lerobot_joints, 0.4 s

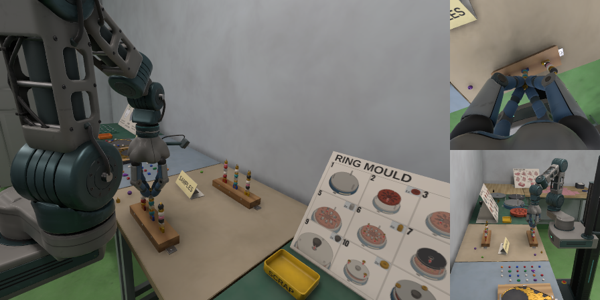R joints 71 -110 -9 139 0 50 -163, 298 -11 129, 0 0 -100, -93 -37 0, 10, tips 0 -15 158, 16 0 159, 0 14 159, -13 0 159. Torso joints 571. Base. Camera 79 -560 442, 64 71 -31, 76 -65 7
{"j1.pos": 71.3, "j2.pos": -109.6, "j3.pos": -9.2, "j4.pos": 139.3, "j5.pos": -0.1, "j6.pos": 49.9, "j7.pos": -163.5, "grip.pos": 6, "thumb_x.pos": 0.0, "thumb_y.pos": -14.9, "thumb_z.pos": 158.0, "index_x.pos": 15.5, "index_y.pos": 0.0, "index_z.pos": 158.7, "middle_x.pos": 0.0, "middle_y.pos": 13.9, "middle_z.pos": 158.9, "ring_x.pos": -13.4, "ring_y.pos": 0.0, "ring_z.pos": 158.9, "t1.pos": 571.2, "forward.pos": 0.0, "left.pos": 0.0, "turn_left.pos": 0.0}

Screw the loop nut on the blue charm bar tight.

{"j1.pos": 73.4, "j2.pos": -111.2, "j3.pos": -8.0, "j4.pos": 138.2, "j5.pos": 0.0, "j6.pos": 49.8, "j7.pos": -132.2, "grip.pos": 0, "thumb_x.pos": 0.0, "thumb_y.pos": -6.9, "thumb_z.pos": 154.0, "index_x.pos": 3.0, "index_y.pos": 0.0, "index_z.pos": 152.5, "middle_x.pos": 0.0, "middle_y.pos": 2.4, "middle_z.pos": 151.9, "ring_x.pos": -1.9, "ring_y.pos": 0.0, "ring_z.pos": 152.0, "t1.pos": 571.2, "forward.pos": 0.0, "left.pos": 0.1, "turn_left.pos": 0.0}
